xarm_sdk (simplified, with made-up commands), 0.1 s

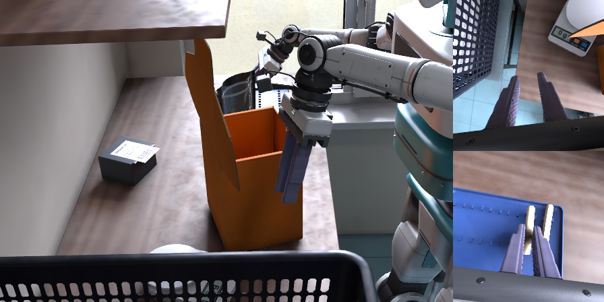R 387 -758 35, 70 -12 -71, -17 -98 0, 13. L 466 212 332, 27 11 -96, 8 -99 -9, 30. Base. Camera 693 1160 1045, -11 -84 -54, -98 17 -6
right.set_servo_cartesian([386.6, -758.2, 34.6, -180.0, -45.0, -10.0])
right.set_gripper_position(85)
left.set_servo_cartesian([466.5, 211.6, 331.7, -174.6, -16.1, 3.1])
left.set_gripper_position(201)
base.move(0.0, 0.0, 0.0)

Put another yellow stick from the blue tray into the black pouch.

right.set_servo_cartesian([386.5, -746.3, 75.8, -180.1, -43.2, -9.5])
right.set_gripper_position(79)
left.set_servo_cartesian([466.2, 211.9, 331.8, -174.6, -16.1, 3.1])
